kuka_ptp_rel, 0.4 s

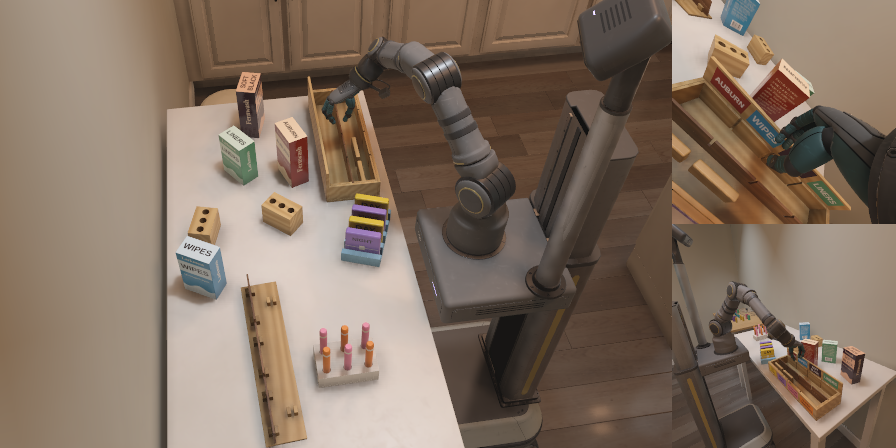R joints 52 35 -25 90 61 64 -107, 320 -407 136, 4 0 -100, 100 6 4, 20, tips 13 23 104, 18 55 105, 3 56 105. Torso joints 575. Base. Camera 542 996 1373, -10 -64 -76, -99 15 1

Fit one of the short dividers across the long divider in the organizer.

PTP_REL {A1 -10.94, A2 -14.93, A3 1.39, A4 15.11, A5 -4.64, A6 -9.56, A7 7.56}
GRIP(20.0)
